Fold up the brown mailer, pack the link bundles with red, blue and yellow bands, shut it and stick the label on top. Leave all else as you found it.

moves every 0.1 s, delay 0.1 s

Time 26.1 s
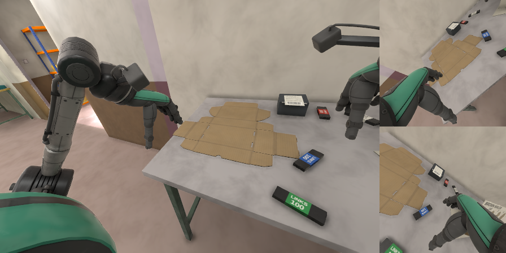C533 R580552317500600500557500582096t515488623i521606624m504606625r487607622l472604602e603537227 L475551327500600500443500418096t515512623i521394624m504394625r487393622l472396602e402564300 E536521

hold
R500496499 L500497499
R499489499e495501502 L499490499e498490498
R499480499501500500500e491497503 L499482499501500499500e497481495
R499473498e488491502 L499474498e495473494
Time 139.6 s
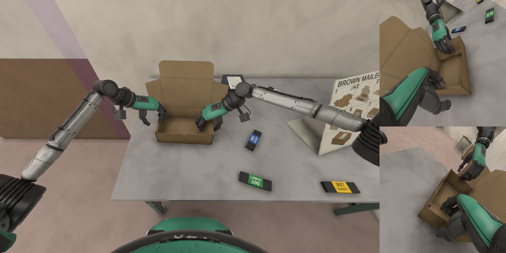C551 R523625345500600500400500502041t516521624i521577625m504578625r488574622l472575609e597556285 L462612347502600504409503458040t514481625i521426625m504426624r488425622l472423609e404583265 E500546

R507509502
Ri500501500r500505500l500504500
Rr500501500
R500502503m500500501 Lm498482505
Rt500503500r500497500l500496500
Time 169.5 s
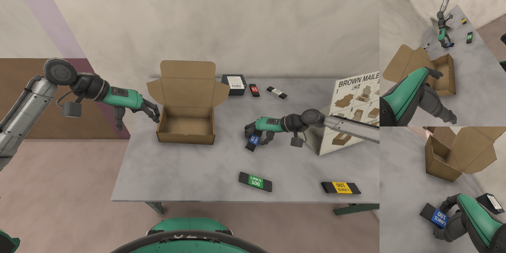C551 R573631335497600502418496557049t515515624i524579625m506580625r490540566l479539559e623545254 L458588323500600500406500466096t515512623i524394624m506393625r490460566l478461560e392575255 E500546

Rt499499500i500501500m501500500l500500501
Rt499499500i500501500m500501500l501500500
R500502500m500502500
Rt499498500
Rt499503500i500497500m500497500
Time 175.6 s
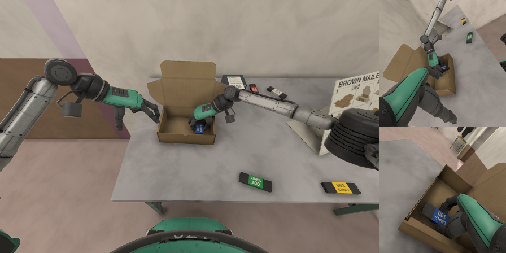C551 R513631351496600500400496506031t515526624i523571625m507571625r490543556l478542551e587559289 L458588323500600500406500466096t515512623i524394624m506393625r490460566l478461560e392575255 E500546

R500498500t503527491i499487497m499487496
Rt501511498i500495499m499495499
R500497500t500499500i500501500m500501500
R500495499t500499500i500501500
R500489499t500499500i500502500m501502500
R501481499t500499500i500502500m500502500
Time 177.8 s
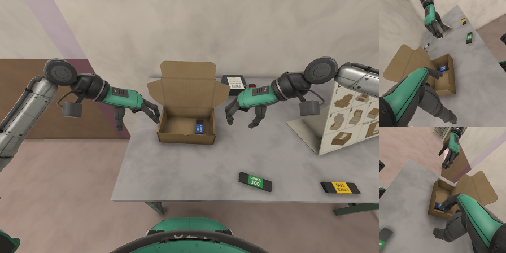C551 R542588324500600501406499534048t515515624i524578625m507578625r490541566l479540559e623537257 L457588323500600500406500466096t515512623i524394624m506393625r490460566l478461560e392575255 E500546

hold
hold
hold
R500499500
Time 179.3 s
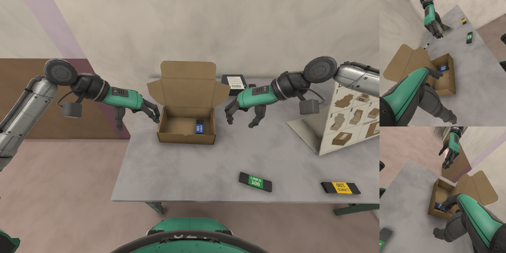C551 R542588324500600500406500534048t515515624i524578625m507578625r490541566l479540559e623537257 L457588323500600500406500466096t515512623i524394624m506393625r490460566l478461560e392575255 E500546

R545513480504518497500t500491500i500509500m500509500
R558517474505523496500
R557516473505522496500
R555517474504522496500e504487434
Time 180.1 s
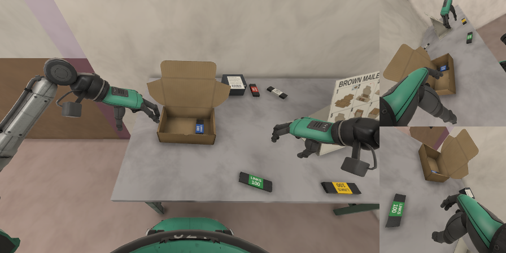C551 R585601305513599510441500581066t515506624i524587625m507587625r490541566l479540559e626528208 L458588323500600500406500466096t515512623i524394624m506393625r490460566l478461560e392575255 E500546

R555517475504523496500e484491459
R555517476504522495500e484496462
R556517476505522495500e483503465
R556517476505522496500e483508469
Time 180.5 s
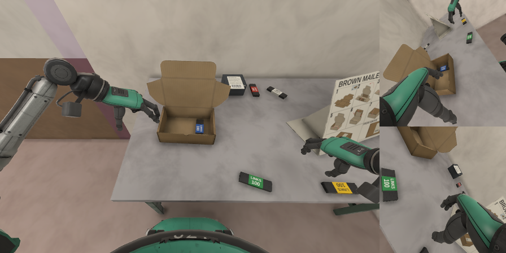C551 R608608295522597510469497595066t515506624i524587625m507587625r490541566l479540559e619526193 L458588323500600500406500466096t515512623i524394624m506393625r490460566l478461560e392575255 E500546

R556517476505522496500e482517470
R556517476504522496500e481526471
R552516477504521496500e482527476
R534510485503514497500e488519486
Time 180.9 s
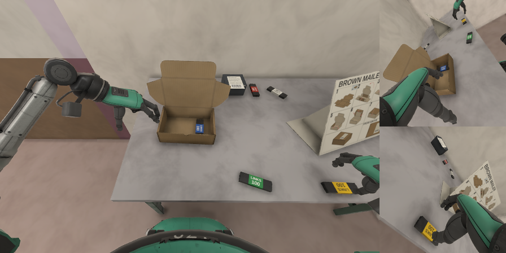C551 R631615285529595509499491600066t515506624i524587625m507587625r490541566l479540559e612534182 L457588323500600500406500466096t515512623i524394624m506393625r490460566l478461560e392575255 E500546

R513504494
hold
hold
hold
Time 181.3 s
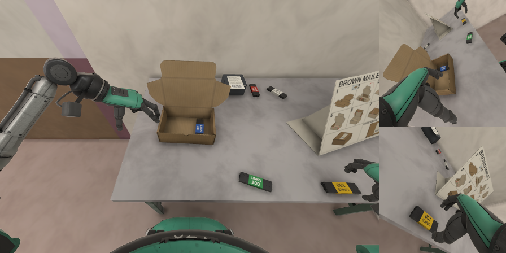C551 R634616283531595508504490599066t515506624i524587625m507587625r490541566l479540559e611536180 L458588323500600500406500466096t515512623i524394624m506393625r490460566l478461560e392575255 E500546

hold
hold
R500499501
hold
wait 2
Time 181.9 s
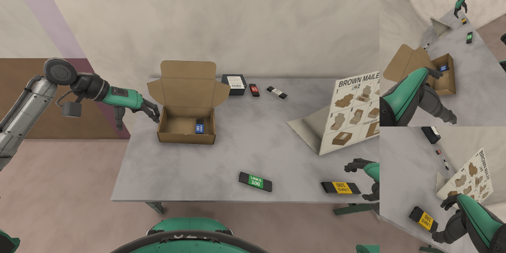C551 R634616284531595508504490599066t515506624i524587625m507587625r490541566l479540559e611536180 L457588323500600500406500466096t515512623i524394624m506393625r490460566l478461560e392575255 E500546

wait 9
R500502500t500501500i500499500m500499500
R501513500t500505500i500495500m500495500
R501526501t500505500
R501530501500499500500t500505500i500495500m500495500
R500526501t500504500i500496500m500496500
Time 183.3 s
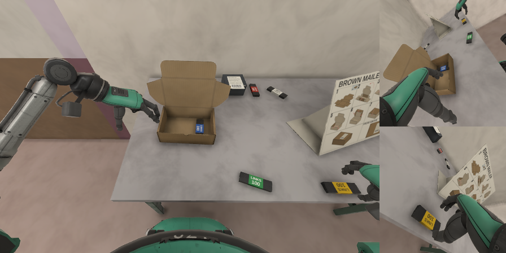C551 R635623284531595508504490599057t515511624i524583625m507583625r490541566l479540559e612541182 L458588323500600500406500466096t515512623i524394624m506393625r490460566l478461560e392575255 E500546

R500520501t500507500i500496500m500496500r500500499
R500517500t500501500i500498500m500499500r500499500
R500510500t500506499i500496500m500496499r500500499
Rt500499500i500501500m500501500r500500501
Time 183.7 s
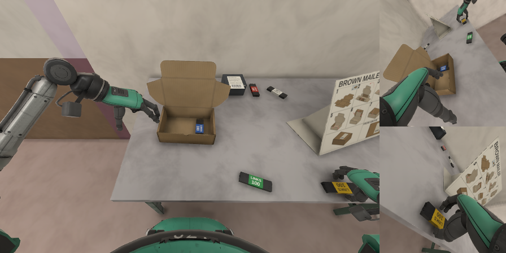C551 R635630284531595509503490599049t515516625i524579625m507579625r490540566l479540559e612545183 L457588323500600500406500466096t515512623i524394624m506393625r490460566l478461560e392575255 E500546

Rt501498500i500501500m500501500r500500501
R501502500r500500501
hold
Rt502498501r500500499
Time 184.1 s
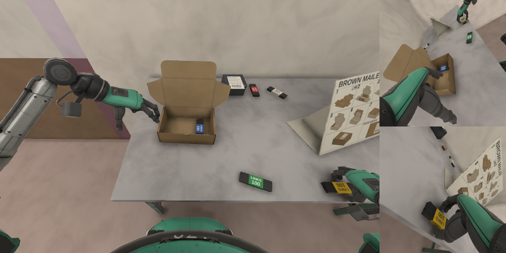C551 R634631285531595508503490599049t514515624i524579625m507579625r490540567l479540560e612546184 L458588323500600500406500466096t515512623i524394624m506393625r490460566l478461560e392575255 E500546

Rt502501501i500498500m500498500
Rt501505500i500495500m500495500
hold
Ri500495500m500495500
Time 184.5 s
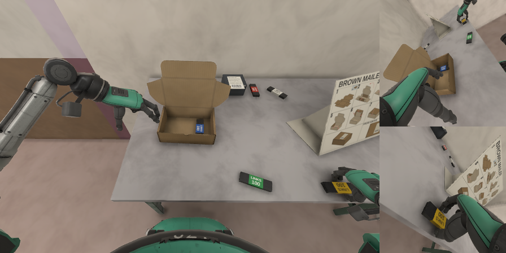C551 R634631284531595508503490599043t514517624i524575625m507575625r490540566l479540560e612546184 L458588323500600500406500466096t515512623i524394624m506393625r490460566l478461560e392575255 E500546

Rt501504500i500495500m500495500
R501502500t502504500i500495500m500495500
Rt502504500i500495500m500495500
Rt502505500i500501500m500501500
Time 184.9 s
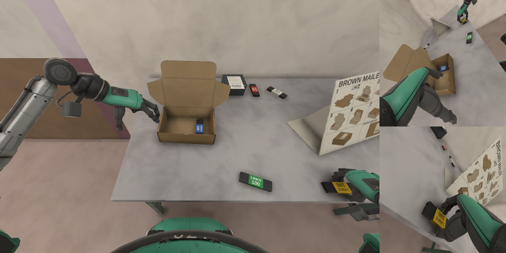C551 R634631284531595508503490599036t513519624i524570626m507570625r490540566l479540560e612546184 L458588323500600500406500466096t515512623i524394624m506393625r490460566l478461560e392575255 E500546

Ri500502500
Ri500497500m500498500
Rt503516497i499489498m499490498r500500498l500500498
Rt504528492i498484496m499485495r500500497
R501500500t505534489i498484495m499485494r500500497l501500497
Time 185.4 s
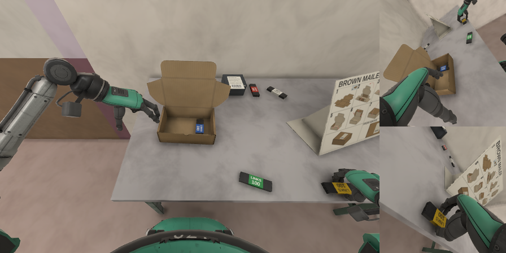C551 R634631284531595508503490599033t513521624i524568626m506569625r490540565l479540559e612546184 L458588323500600500406500466096t515512623i524394624m506393625r490460566l478461560e392575255 E500546

R501490500t505535488i498483495m500484494r500500497
R500478501r500500497l501500498e499487496
R492467505500497500500t504530490i498483495m500488496r500500497l500500498e501479497
R481461510500493500500t503526492i498484495m499489496r500500497l500500498
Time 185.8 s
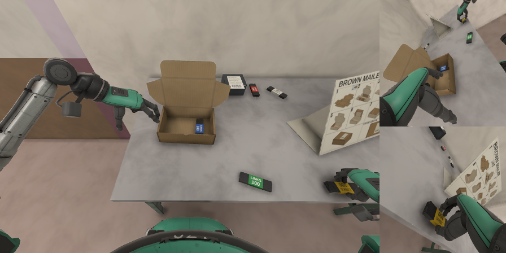C551 R634628284531595508503490599029t514523624i524568626m507566625r490540562l479540556e611543182 L457588323500600500406500466096t515512623i524394624m506393625r490460566l478461560e391575255 E500546

R466468518500487500500t504529491i497482495m499487495l500500498
R455476526500482500500t504533489i496481494m499486494r500501497l500501498
R446486531500479500500l500501498
R442490533500478500500l500501498e520497533
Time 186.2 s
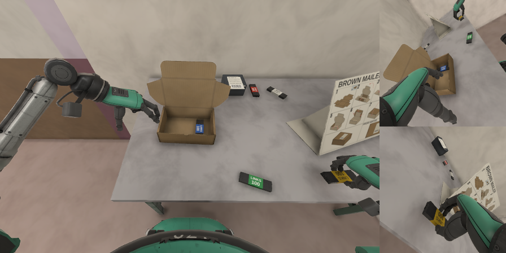C551 R620614293529595514483490598029t514523624i524569626m507567625r490540558l479540553e617533189 L458588323500600500406500466096t515512623i524394624m506393625r490460566l478461560e392575255 E500546

R441492533500477500500r499501499e520502538
R441492533500476500500e520501544
R440491534501476500500e519500550
R440491534501476501500r500502499l500501499e515502556
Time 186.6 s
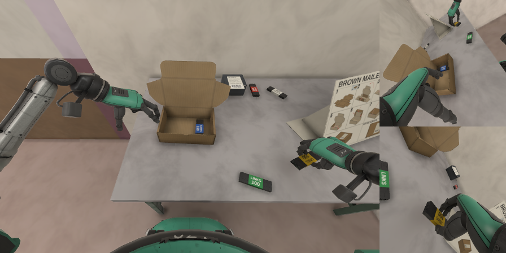C551 R599612305524595521456491589029t514523624i524569626m507567625r490541556l478541551e623533201 L457588323500600500406500466096t515512623i524394624m506393625r490460566l478461560e392575255 E500546

R441491534500477501500e512504558
R441492533500477500500
R441491534501476500500
R441491533501476500500
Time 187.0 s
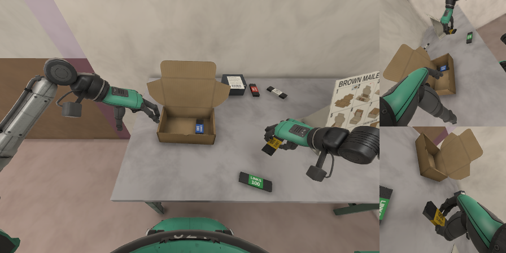C551 R571608321514595529426491567029t514524624i524569626m507567625r490543556l478542550e628535231 L457588323500600500406500466096t515512623i524394624m506393625r490460566l478461560e392575255 E500546

R441491534500477501500
R442491534500477501500
R442491534501476500500e476500565
R442491534501476500500e470498563
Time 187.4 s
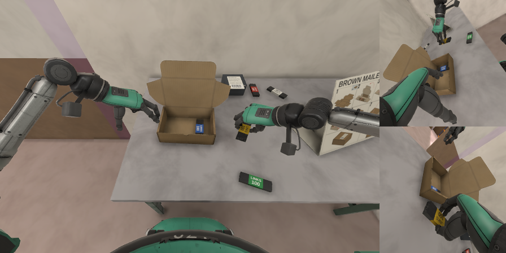C551 R550606333505595531410490543029t514524624i524569626m507567625r490543556l478542550e625536252 L457588323500600500406500466096t515512623i524394624m506393625r490460566l478461560e392575255 E500546

R442491535501477500500e464501560
R444492533500478500500e461507553
R462493522500485501500e471507534
R484496508t503532488
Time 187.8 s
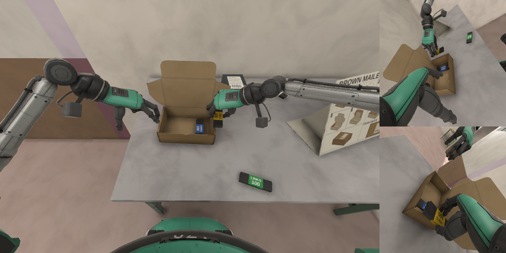C551 R524603349494595531401491509029t514524624i524569626m507567625r490543556l478542550e608538279 L458588323500600500406500466096t515512623i524394624m506393625r490460566l478461560e392575255 E500546

hold
R502498497501500500500
hold
hold
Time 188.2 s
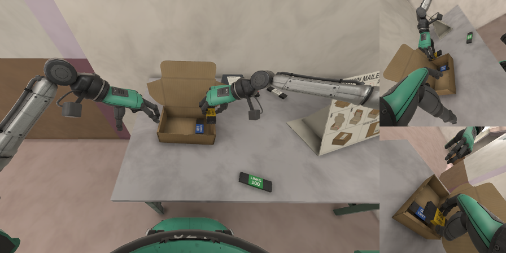C551 R522603350492595531401490506029t514524624i524569626m507567625r490543556l478542550e607538280 L457588323500600500406500466096t515512623i524394624m506393625r490460566l478461560e392575255 E500546

R481503502
R462507502
R453511501
R458514502e471502522
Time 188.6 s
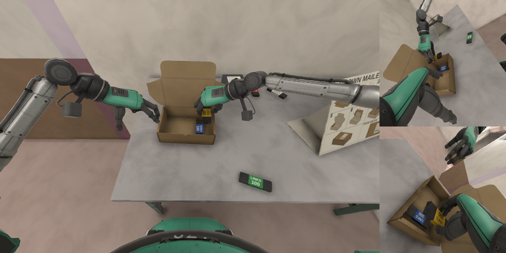C551 R515604350492595531401490506029t514524624i524569626m507567625r490543556l478542550e603539283 L457588323500600500406500466096t515512623i524394624m506393625r490460566l478461560e391575255 E500546

R467520501e475505517
R475524501e478509513
R484529500e483513508
R490529500e487514505
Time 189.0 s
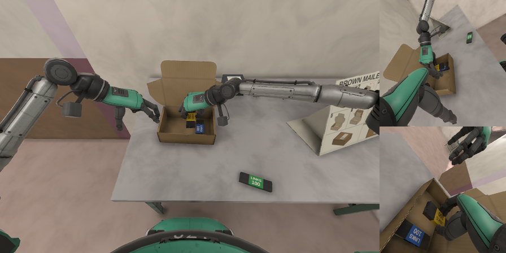C551 R501612351493595531401491506029t514524624i524569626m507567625r490543556l478542550e593541291 L458588323500600500406500466096t515512623i524394624m506393625r490460566l478461560e392575255 E500546

R496530499e491516502
R499527499e494515500
R500523500e495514499
R500519499e495512499
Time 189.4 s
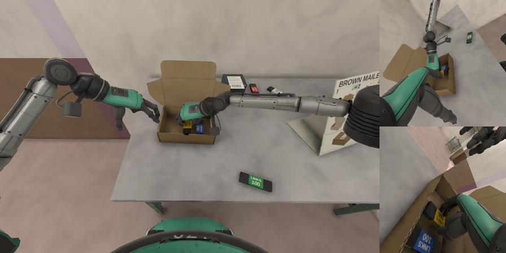C551 R498626351493595531401490506029t513524624i524569626m507567625r490543556l478542550e587549292 L458588323500600500406500466096t515512623i524394624m506393625r490460566l478461560e392575255 E500546

R500511499e497507500
Re499502500
hold
hold
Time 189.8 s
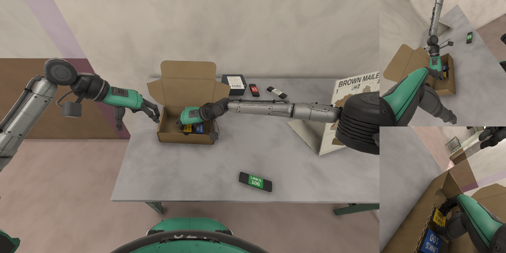C551 R498629352492595532401490506029t513523624i523569626m507567625r490543556l478542550e587551292 L457588323500600500406500466096t515512623i524394624m506393625r490460566l478461560e392575255 E500546

hold
hold
Rt503530490i498481494m499487495
R500502500t501515497i499491498m500493498
R500501500t501500500i499500500m501500500
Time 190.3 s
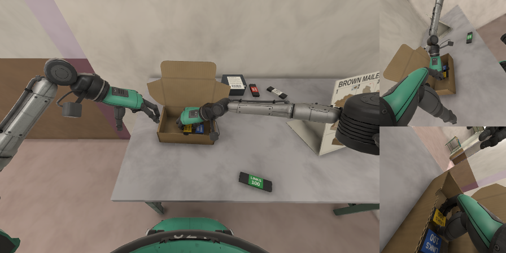C551 R498630351492595532401490506030t513523624i524569626m506567625r490543556l478542550e587551292 L458588323500600500406500466096t515512623i524394624m506393625r490460566l478461560e392575255 E500546

R501500500t500499500i500501500m500501500
R501497500t500499500i500502500m500503501
R500490500t500499500i500502500m500503501
R500481500t500497499i500503499m500504500
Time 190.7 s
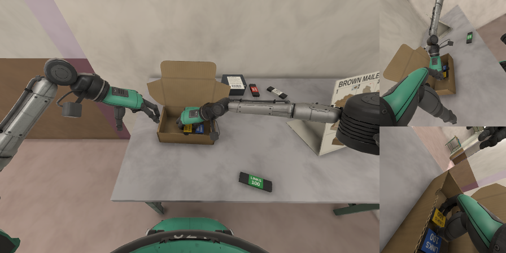C551 R498628351493595531401490506035t514521624i523571626m507569625r490543556l478542550e587550292 L458588323500600500406500466096t515512623i524394624m506393625r490460566l478461560e392575255 E500546

R500469500t500493500i500508500m500509500r500499502l500499501e507481501
R501461499t501495500i500507500r500498506l501498505e508477501
R503456498r500499505l501497505e512475498
R508456495498501500500m500502500r500499503l501499505e514477495
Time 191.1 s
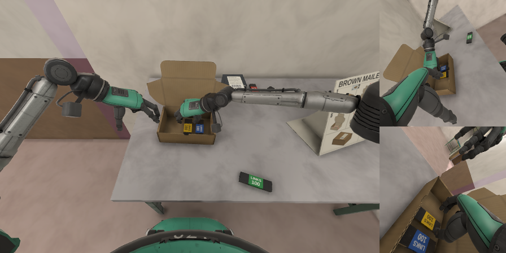C551 R499614351493595532401490506048t514515624i523579626m507577625r490541560l479540555e591542292 L458588323500600500406500466096t515512623i524394624m506393625r490460566l478461560e392575255 E500546

R517462490496503500500r500498504l500500503
R527470484494505499500l500500503
R536478478492507499500i500499499
R541481475491507499500r500500502
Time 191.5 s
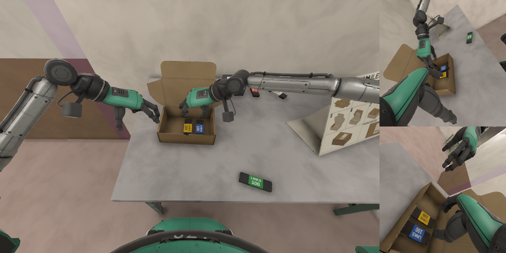C551 R507602346495596526401491512049t515515624i523579626m507578625r490539564l478539558e598536288 L457588323500600500406500466096t515512623i524394624m506393625r490460566l478461560e392575255 E500546

R544482474490508499500r500501501l500500501
R544483474489508499500r500501501e531490467
R544483474490508499500e528490465
R544483473490507499500
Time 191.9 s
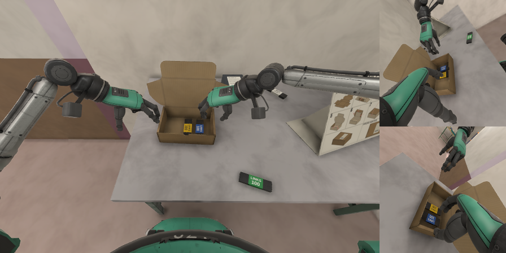C551 R526594334498599512403495525048t515515624i523578625m507578625r490540566l478539559e614531272 L457588323500600500406500466096t515512623i524394624m506393625r490460566l478461560e392575255 E500546

R544483473490507499500
R542485475490507499500
R527490484493505499500
R511496494
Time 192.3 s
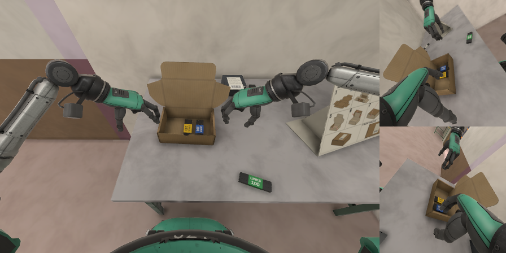C551 R542589324499600501406499534048t515515624i523578625m507578625r490540566l478539559e622531258 L457588323500600500406500466096t515512623i524394624m506393625r490460566l478461560e392576255 E500546

hold
hold
hold
hold
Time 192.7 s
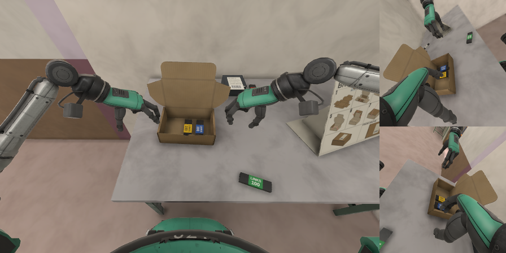C551 R542589324500600500406500534048t515515624i523578625m507578625r490540566l478539559e623531257 L458588323500600500406500466096t515512623i524394624m506393625r490460566l478461560e392576255 E500546

hold
hold
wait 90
B499499497
B497495489
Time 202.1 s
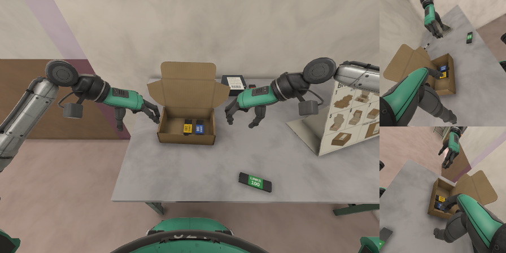C551 R542589324500600500406500534048t515515624i523578625m507578625r490540566l478539559e622531258 L457588323500600500406500466096t515512623i524394624m506393625r490460566l478461560e392576255 E500546

B494490476
B491484462
B487480450
B484476440
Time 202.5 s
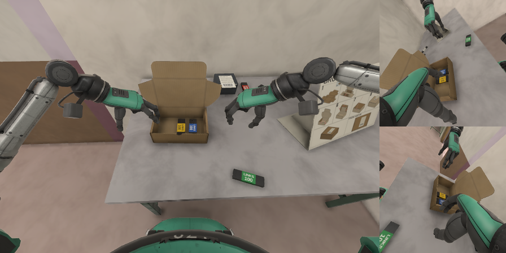C551 R543589324500600500406500534048t515515624i523578625m507578625r490540566l478539559e625531254 L458589323500600500406500466096t515512623i524394624m506393625r490460566l478461560e394575256 E500546

B482472432
B480470425
B479468421
B478468419
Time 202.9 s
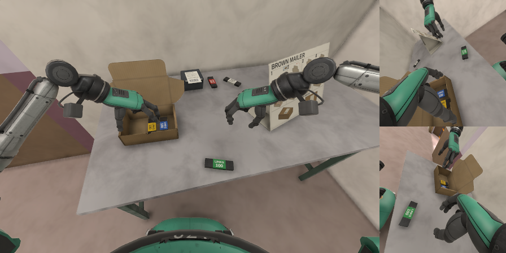C551 R542589324500600500406500534048t515515624i523578625m507578625r490540566l478539559e623531257 L458588323500600500406500466096t515512623i524394624m506393625r490460566l478461560e392576255 E500546

B478468419
B478469421
B480470426
B483473434
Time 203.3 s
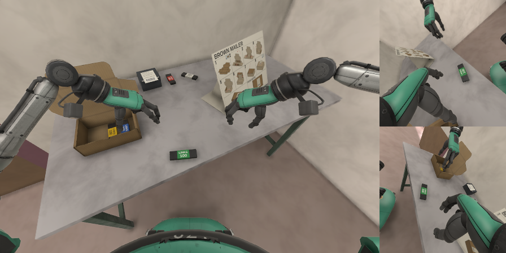C551 R542589324499600500406499534048t515515624i523578625m507578625r490540566l478539559e622531257 L457588323500600500406500466096t515512623i524394624m506393625r490460566l478461560e391575255 E500546

B485477443
B488481453
B491486465
B495491478
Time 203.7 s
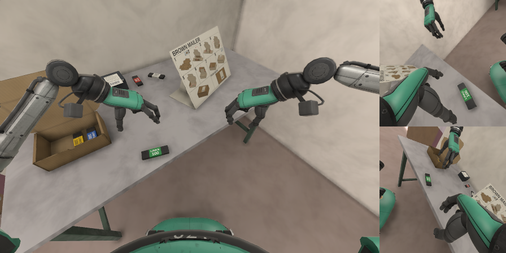C551 R542589324499600500406499534048t515515624i523578625m507578625r490540566l478539559e622531258 L457588323500600500406500466096t515512623i524394624m506393625r490460566l478461560e391576255 E500546

B498497489
B503500491
B509503482
B516504468
